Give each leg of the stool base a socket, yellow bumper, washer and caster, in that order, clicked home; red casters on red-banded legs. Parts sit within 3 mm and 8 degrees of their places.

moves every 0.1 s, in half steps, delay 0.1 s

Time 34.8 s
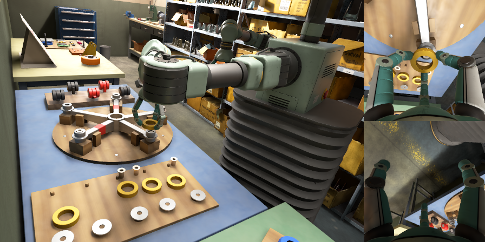C525 R560580567500600500433500426142t500418647i571541647m429541647e618534603 L484598452500600500531500595053t500534646i529482646m470482646e496538383

L504506501
hold
hold
hold
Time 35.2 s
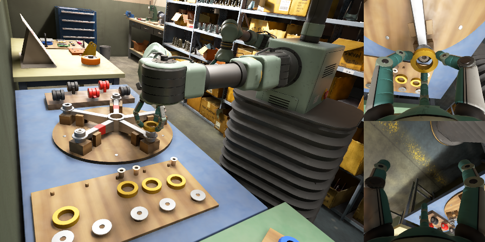C525 R560580566500600500433500425142t500418647i571541647m429541647e618534603 L485600453500600500531500595053t500534646i529482646m470482646e496539383

hold
hold
L502498499
hold
L502498499
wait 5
L502498501
L502502501501500498500
L500506500
L502510499
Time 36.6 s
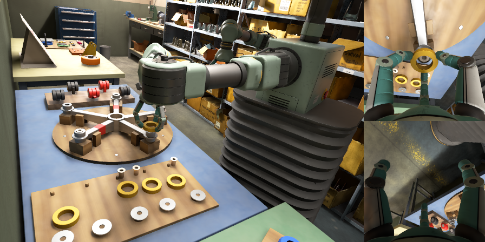C525 R560580567500600500433500426142t500418647i571541647m429541647e618534603 L485600453500600500531500595053t500534646i529482646m470482646e496539383

L502512499
L502512499
L502512501
L502512501e495496505
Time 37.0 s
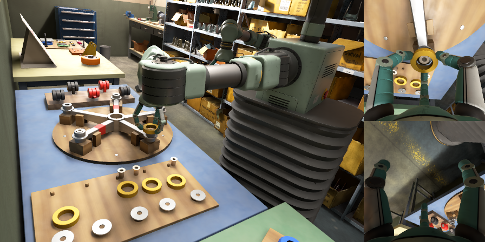C525 R560580567500600500433500426142t500418647i571541647m429541647e618534603 L485603453501600500531500595053t500534646i529482646m470482646e496539383

L504512501
L502512501
L502512501m524516489
hold
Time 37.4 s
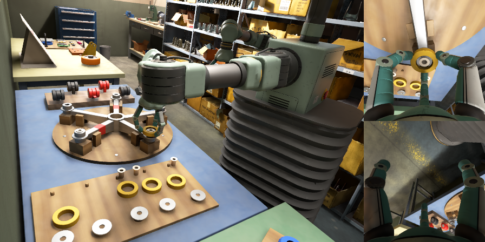C525 R560580567500600500433500426142t500418647i571541647m429541647e618535603 L485605453501600500531500595053t500534646i529482646m470482646e496539384

hold
hold
L504498499
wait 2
Lt500488497i486509496m515510495
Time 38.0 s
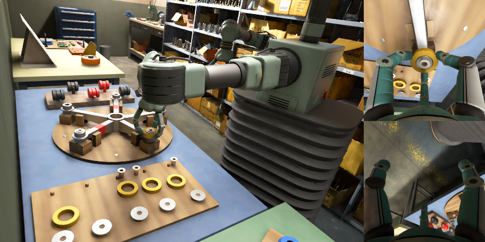C525 R560580567500600500433500426142t500418647i571541647m429541647e618534603 L485607453501600500531499595053t500534646i529482646m469482646e496539384

Lt500498500i497502500m503502500
Lt500501500i501499500m499499500
Lt500502500i502499500m498499500
Lt500503499i503498499m497498499
Lt500504500i504498500m496498500
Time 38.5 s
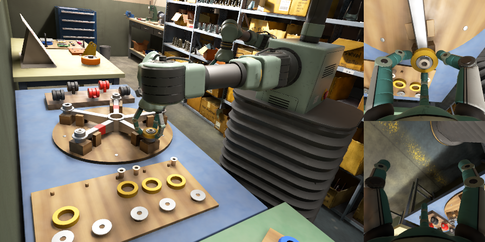C525 R560580567500600500433500426142t500418647i571541647m429541647e618534603 L485607453501600500531499595058t500537646i531481646m467481646e496539384

Lt500504500i504498500
hold
L502490501t500502500
L502470501i501500500
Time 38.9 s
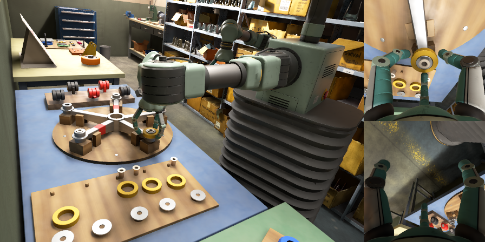C525 R560580567500600500433500426142t500418647i571541647m429541647e618534603 L485607453501600500531499595066t500541646i535479646m464479646e496539384

L498450493t500502500i502499500m498499500
L490440475
L480442447500496500500m499499500
L464458413500494500500
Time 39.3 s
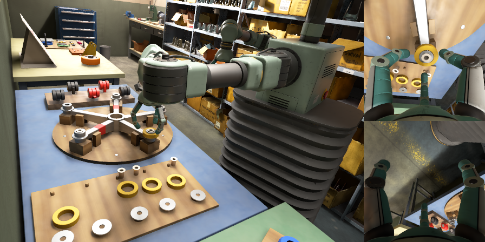C525 R560580567500600500433500426142t500418647i571541647m429541647e618534603 L484600451501600500531499595069t500543646i537478646m463479646e496538382

L453474387500492500500
L444490372500490500500
L444500366499490502500
L442508365499490502500
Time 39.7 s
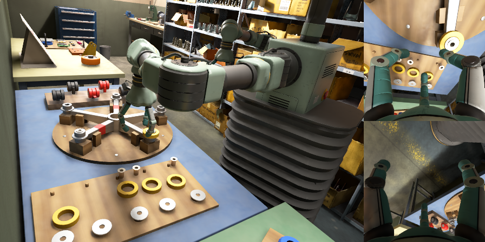C525 R560580566500600500433500426142t500418647i571541647m429541647e618534603 L476596433501600501526499596070t500543646i537478646m463478646e505536371

L444514366499490502500
L441518367498490501500
L443520368498490501500e533500472
L443522368498490501500e524504480
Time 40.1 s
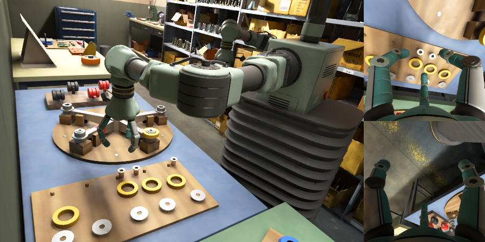C525 R560580566500600500433500426142t500418647i571541647m429541647e618535603 L466599411501600501521499598070t500543646i537478646m463478646e515535362

L443526368499490502500
L443530368499490502500
L445532368499490502500
L445536370499490502500
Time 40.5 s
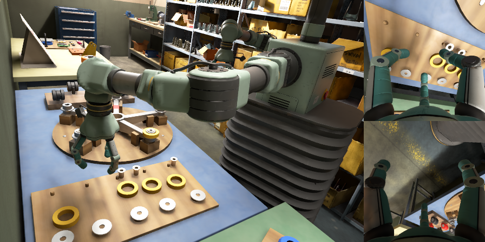C525 R560580566500600500433500426142t500418647i571541647m429541647e618535603 L456604390500600501515499599070t500543646i537478646m463478646e519535360

L447540377499492502500
L453542392498494501500
L463540411
L475532439
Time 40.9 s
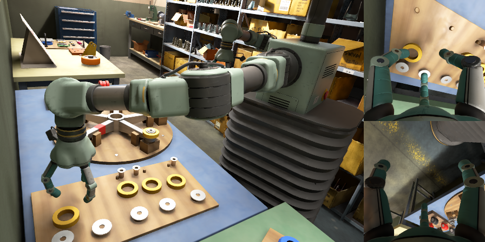C525 R560580566500600500433500426142t500418647i571541647m429541647e618535603 L447611370500600501511499599070t500543646i537478646m463478646e516535362

L485524463
L495516482
L500508492
hold
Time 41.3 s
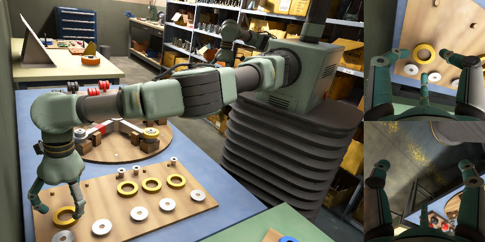C525 R560580567500600500433500426142t500418647i571541647m429541647e619535603 L444615364500600500510500599070t500543646i537478646m463478646e512537365

L502500499
L502498501
hold
hold
hold
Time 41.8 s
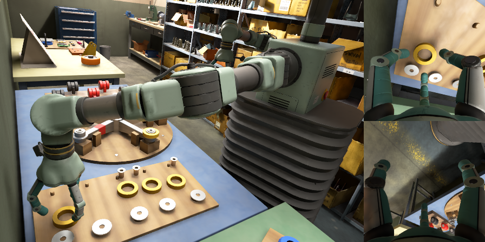C525 R560580566500600500433500426142t500418647i571541647m429541647e619535603 L444616364500600500510500599070t500543646i537478646m463478646e512537365

hold
L504512501
L504528501t500496500i497502500m503502500
L504540501i496503500m504503500
L502536501t500495500
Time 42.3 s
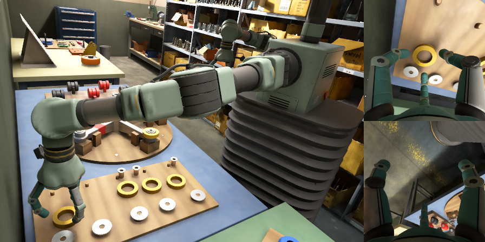C525 R560580567500600500433500426142t500418647i571541647m429541647e619535603 L444619364500600500510500599067t500541646i536479646m464479646e512537365

L502524501t500496500i496502500m504502500
Lt500496500i496502500m504502500
Lt500496500i496502500m504502500
Lt500501500i496502500m500500501
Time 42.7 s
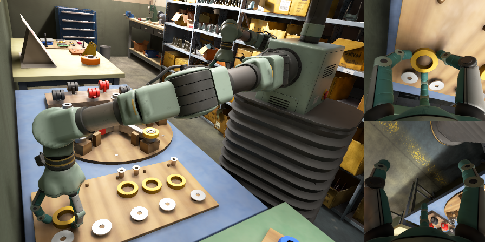C525 R560580566500600500433500425142t500418647i571541647m429541647e619535603 L444623364500600500510500599057t500536646i531482646m468481647e510538367

Lt500494499i492505498m509505498
L502494501t500486496i483510494m518511493
L501480504t500479493i477514490m526515489
L501462513
L496444536
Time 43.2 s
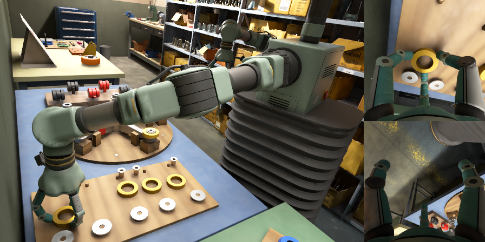C525 R560580566500600500433500426142t500418647i571541647m429541647e619535603 L444622364500600500510500599053t500535646i529483646m470482646e510538367

L489436561i477513490
L481434590
L476438610
L473442619
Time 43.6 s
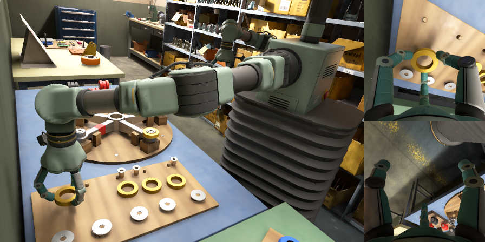C525 R560580566500600500433500426142t500418647i571541647m429541647e619535603 L442613374500600500510500599053t500535646i529483646m470482646e511537366

L474446624
L473450625
L473454625m523515489
L473458627
